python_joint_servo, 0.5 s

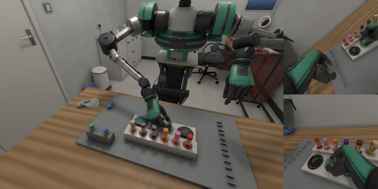R joints 73 37 -101 98 17 -24 121, 516 39 837, -1 70 -71, 100 1 -1, 7, tips 15 32 125, 15 63 125, 7 45 63, -10 42 56, -22 42 51. L joints 37 76 -35 136 51 -75 56, 427 243 971, -1 -1 -100, -100 -1 1, 15, tips 15 -26 125, 16 -68 126, 6 -43 74, -10 -40 66, -21 -39 60. Torso joints 274. Base. Camera 928 51 1292, -77 -26 -59, -32 95 0
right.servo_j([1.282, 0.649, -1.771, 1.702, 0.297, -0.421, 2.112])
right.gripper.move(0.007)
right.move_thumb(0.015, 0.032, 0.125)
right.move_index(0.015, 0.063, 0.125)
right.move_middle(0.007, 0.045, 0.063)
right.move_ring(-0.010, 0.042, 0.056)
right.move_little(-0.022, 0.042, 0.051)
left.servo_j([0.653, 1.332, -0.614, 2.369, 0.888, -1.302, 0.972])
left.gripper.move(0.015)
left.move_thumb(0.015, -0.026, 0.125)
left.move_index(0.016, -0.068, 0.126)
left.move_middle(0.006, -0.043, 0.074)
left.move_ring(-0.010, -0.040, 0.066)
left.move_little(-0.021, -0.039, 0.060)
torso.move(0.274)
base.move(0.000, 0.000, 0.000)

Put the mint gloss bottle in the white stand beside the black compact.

right.servo_j([1.281, 0.650, -1.771, 1.701, 0.296, -0.419, 2.112])
right.gripper.move(0.017)
right.move_thumb(0.015, 0.023, 0.125)
right.move_index(0.015, 0.071, 0.125)
right.move_middle(0.007, 0.043, 0.066)
right.move_ring(-0.010, 0.042, 0.059)
right.move_little(-0.022, 0.041, 0.054)
